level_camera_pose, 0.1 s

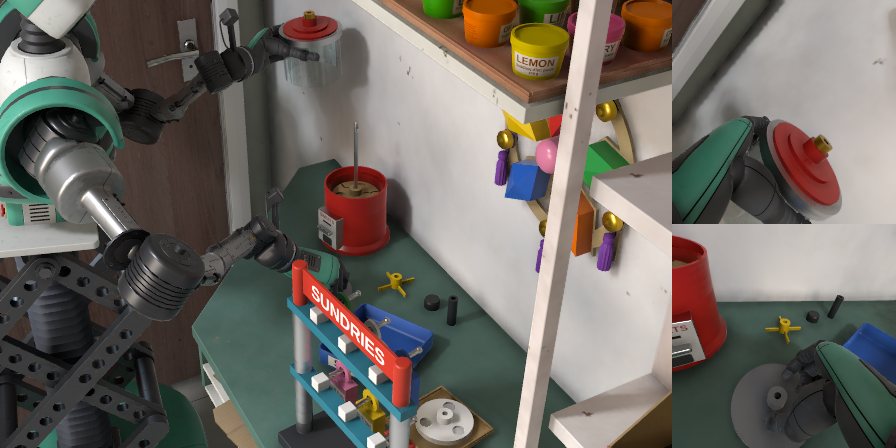R -26 1130 1425, 6 91 42, 99 -1 -13, 27, tips 17 19 124, 15 78 125, 6 43 72, -10 41 64, -22 40 56. L -55 791 1759, 98 11 19, 19 0 -98, 96, tips 14 15 122, 20 -111 121, 3 -110 125, -13 -109 121, -29 -103 103. Base. Camera 1147, 0 57 82, 100 0 0
R494783606506591542599499487027t500500500i500500500m500500500r500500500l500500500 L486698690598511519519500402096t500500500i500500500m500500500r500500500l500500500 B500500500

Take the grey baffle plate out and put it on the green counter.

R493780606506591542599499487020t498507500i500495500m500500502r500500502l500499504 L486698690598511519519500402095t497475504i501507503m502515501r501507502l501503501
